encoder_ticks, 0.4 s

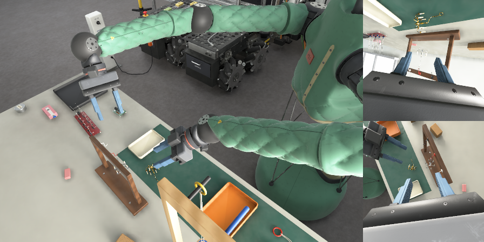R joints 100 -4 -84 41 -58 85 -72, 942 267 252, -18 52 -84, 88 46 9, 55. L joints -41 126 29 123 31 -43 -80, 812 357 120, 85 0 -53, 0 100 0, 55. Torso joints 494. Camera 717 864 788, 1 -70 -71, -99 7 -8
3186,2005,1095,2515,1386,3018,1231,55,1580,3483,2373,3443,2404,1555,1135,55,494

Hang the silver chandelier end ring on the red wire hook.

3186,2007,1096,2519,1386,3017,1233,55,1581,3483,2372,3443,2404,1555,1135,55,494
